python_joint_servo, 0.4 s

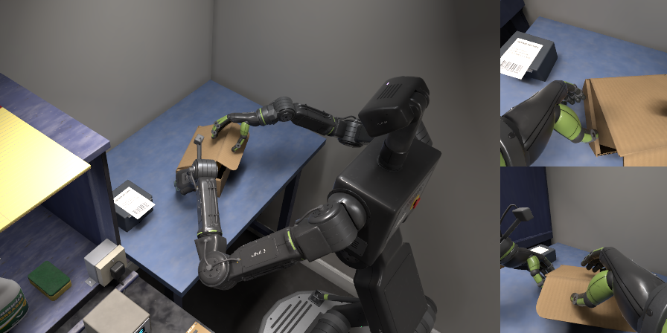R joints 45 25 -43 104 45 -53 46, 545 17 167, 10 64 -76, 93 22 31, 62, tips 15 9 125, 21 85 126, 4 85 126, -13 86 122, -27 87 109. L joints 44 37 -42 101 45 -77 94, 553 142 77, 7 -66 -75, -77 -52 38, 69, tips 17 -2 124, 21 -86 125, 4 -87 125, -12 -90 122, -27 -91 109. Torso joints 450. Base. Camera -202 971 1294, 39 -58 -71, -78 -62 9
right.servo_j([0.785, 0.438, -0.742, 1.815, 0.783, -0.926, 0.803])
right.gripper.move(0.062)
right.move_thumb(0.015, 0.009, 0.125)
right.move_index(0.021, 0.085, 0.126)
right.move_middle(0.004, 0.085, 0.126)
right.move_ring(-0.013, 0.086, 0.122)
right.move_little(-0.027, 0.087, 0.109)
left.servo_j([0.766, 0.652, -0.738, 1.766, 0.786, -1.343, 1.645])
left.gripper.move(0.069)
left.move_thumb(0.017, -0.002, 0.124)
left.move_index(0.021, -0.086, 0.125)
left.move_middle(0.004, -0.087, 0.125)
left.move_ring(-0.012, -0.090, 0.122)
left.move_little(-0.027, -0.091, 0.109)
torso.move(0.450)
base.move(0.000, 0.000, 0.000)

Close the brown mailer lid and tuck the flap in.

right.servo_j([0.785, 0.462, -0.754, 1.811, 0.850, -0.870, 0.710])
right.move_thumb(0.015, 0.009, 0.124)
right.move_index(0.021, 0.086, 0.126)
right.move_little(-0.027, 0.088, 0.109)
left.servo_j([0.756, 0.648, -0.749, 1.767, 0.760, -1.333, 1.651])
left.gripper.move(0.058)
left.move_thumb(0.015, -0.006, 0.125)
left.move_index(0.021, -0.090, 0.125)
left.move_middle(0.004, -0.090, 0.125)
left.move_ring(-0.012, -0.089, 0.122)
